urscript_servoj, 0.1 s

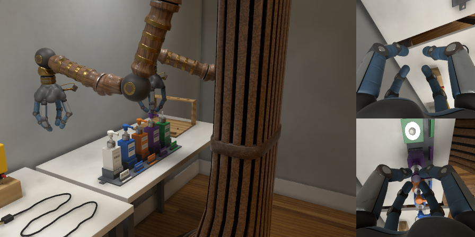R joints -30 -10 -1 120 0 -111 -99, 398 -51 237, 0 0 -100, -64 77 0, 28, tips 0 -24 178, 24 0 178, 0 24 179, -23 0 178. L joints 31 13 -22 95 6 -107 17, 614 363 235, 0 -1 -100, -91 -43 0, 50, tips 0 35 178, 34 0 179, 0 -35 179, -35 0 179. Torso joints 643. Base. Camera -549 1271 698, 49 -82 -30, -86 -52 0
servoj([-0.5253, -0.1675, -0.0134, 2.1002, -0.0024, -1.9291, -1.7256]) # right
rq_move(218) # right
set_thumb([0.000, -0.024, 0.178]) # right
set_index([0.024, 0.000, 0.178]) # right
set_middle([0.000, 0.024, 0.179]) # right
set_ring([-0.023, 0.000, 0.178]) # right
servoj([0.5430, 0.2356, -0.3793, 1.6573, 0.0960, -1.8727, 0.2948]) # left
rq_move(190) # left
set_thumb([0.000, 0.035, 0.178]) # left
set_index([0.034, 0.000, 0.179]) # left
set_middle([0.000, -0.035, 0.179]) # left
set_ring([-0.035, 0.000, 0.179]) # left
set_torso([0.643])
set_base([0.000, 0.000, 0.0000])

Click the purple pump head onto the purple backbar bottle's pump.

servoj([-0.4770, -0.1680, 0.0315, 2.1349, 0.0055, -1.9646, -1.7024]) # right
rq_move(196) # right
set_thumb([0.000, -0.032, 0.179]) # right
set_index([0.033, 0.000, 0.179]) # right
set_middle([0.000, 0.033, 0.179]) # right
set_ring([-0.032, 0.000, 0.178]) # right
servoj([0.5426, 0.2357, -0.3795, 1.6564, 0.0959, -1.8720, 0.2952]) # left
rq_move(189) # left
set_index([0.035, 0.000, 0.178]) # left
set_middle([0.000, -0.035, 0.178]) # left
set_ring([-0.035, 0.000, 0.178]) # left
set_base([0.000, 0.000, -0.0001])
